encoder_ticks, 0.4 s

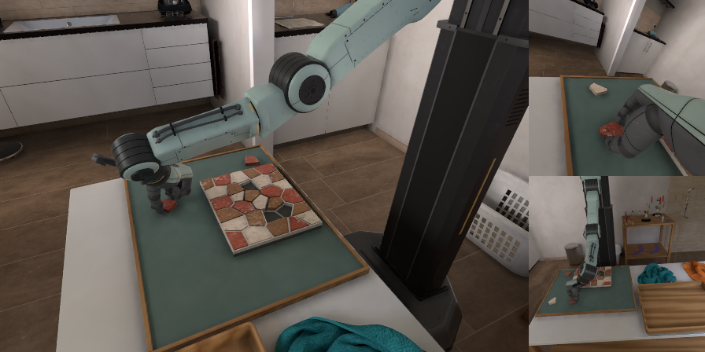R joints -3 50 32 -34 -102 139, 714 -99 31, 16 -15 -98, -67 -74 1, 16, tips 20 31 149, 20 80 150, 8 52 86, -13 48 76. Torso joints 593. Base. Camera 713 590 554, -30 -77 -57, -93 37 -1
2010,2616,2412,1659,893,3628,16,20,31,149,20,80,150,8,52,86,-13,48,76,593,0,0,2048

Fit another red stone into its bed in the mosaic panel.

2008,2570,2534,1640,844,3559,1,20,41,147,21,72,148,8,52,80,-13,49,71,593,0,0,2048
